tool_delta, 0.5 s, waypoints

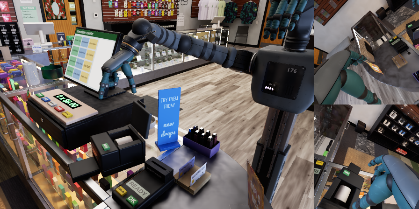R -124 253 635, 3 100 -9, -86 -2 -51, 69, tips 15 -10 123, 15 104 124, 6 43 74, -10 41 63, -21 39 58. L 322 56 596, 0 100 0, 69 0 73, 96, tips 15 12 123, 21 -106 124, 4 -106 125, -13 -107 122, -28 -104 102. Camera 517, 1 42 91, 100 -2 0

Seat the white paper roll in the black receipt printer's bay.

R500500499500500500503t500498499i500501499m500500500r500500503l500500501 L501500500
